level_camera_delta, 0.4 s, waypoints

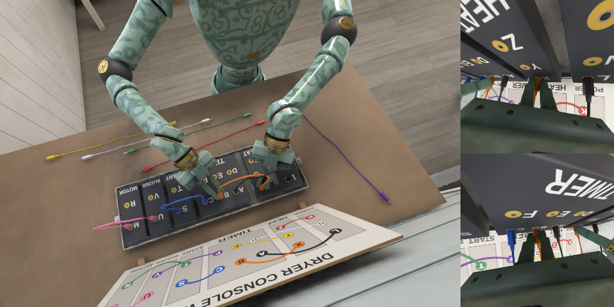R -48 630 126, 60 58 -55, 68 1 73, 12. L 86 636 154, -21 70 -68, 96 0 -30, 12. Base. Camera 1534, -2 93 37, 100 2 0

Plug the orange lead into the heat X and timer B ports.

R500512499502499501488 L500507500502500500488
